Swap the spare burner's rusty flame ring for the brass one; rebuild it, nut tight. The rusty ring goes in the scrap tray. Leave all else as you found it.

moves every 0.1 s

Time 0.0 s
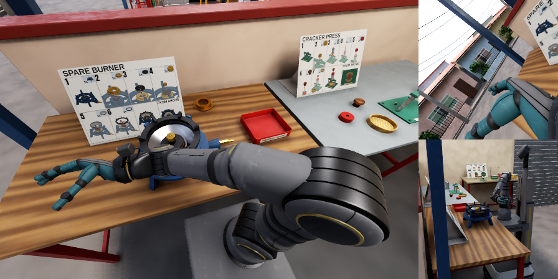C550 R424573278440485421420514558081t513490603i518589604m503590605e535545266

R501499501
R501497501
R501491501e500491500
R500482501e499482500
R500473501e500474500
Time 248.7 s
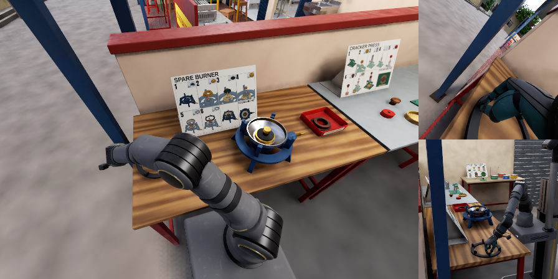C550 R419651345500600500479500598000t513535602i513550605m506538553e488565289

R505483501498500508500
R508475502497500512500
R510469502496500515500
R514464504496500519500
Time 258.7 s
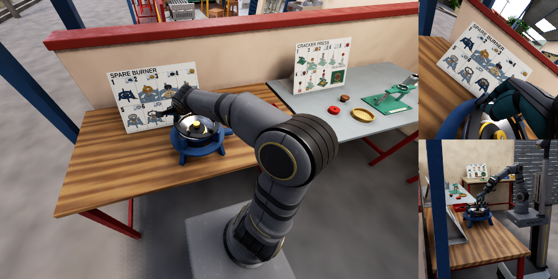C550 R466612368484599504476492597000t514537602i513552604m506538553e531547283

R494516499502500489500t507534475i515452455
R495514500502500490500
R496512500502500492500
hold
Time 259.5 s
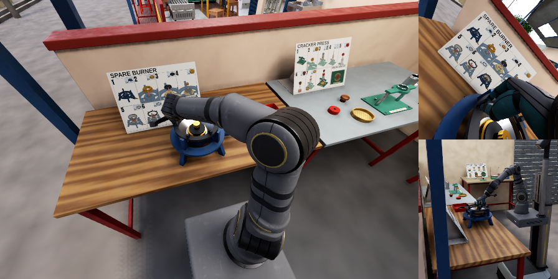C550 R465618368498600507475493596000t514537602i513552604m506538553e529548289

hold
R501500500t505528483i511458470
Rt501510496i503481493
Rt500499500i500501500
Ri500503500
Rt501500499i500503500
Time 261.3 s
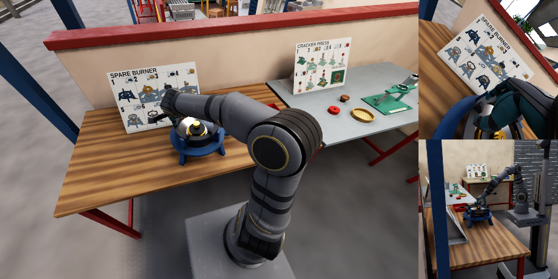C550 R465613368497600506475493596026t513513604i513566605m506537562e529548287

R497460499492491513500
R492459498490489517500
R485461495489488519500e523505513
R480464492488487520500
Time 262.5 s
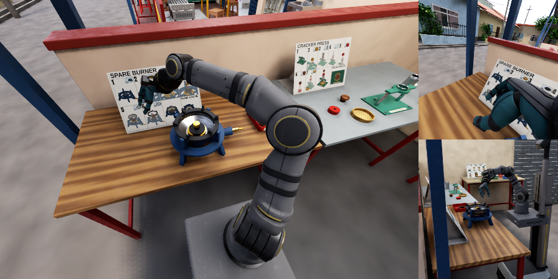C550 R442587357453582467444500583026t513513604i513566605m506537562e541555302

R491495496
hold
hold
hold
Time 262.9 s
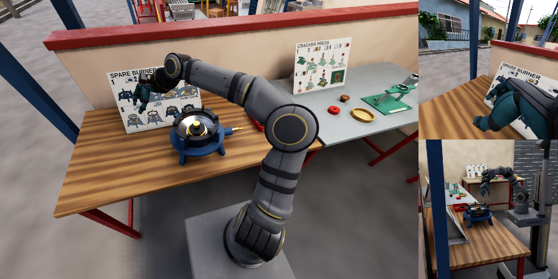C550 R440585356450579464442500581026t513513604i513566605m506537562e541556303

hold
hold
hold
R501500501
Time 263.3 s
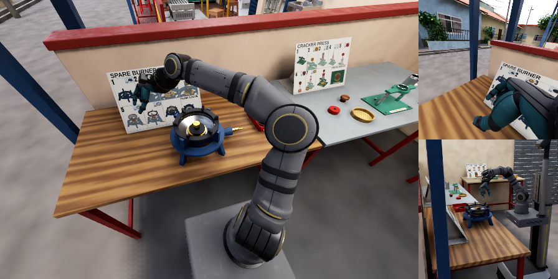C550 R440585356450579464442500581026t513513604i513566605m506537562e541556303

hold
hold
hold
hold
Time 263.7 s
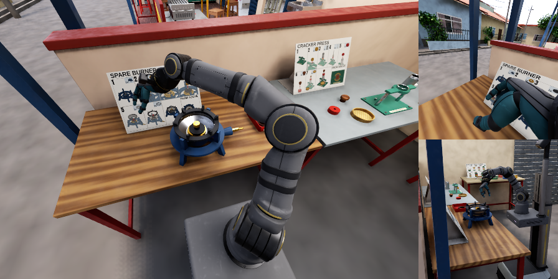C550 R440585356450579464442500581026t513513604i513566605m506537562e541556304

done
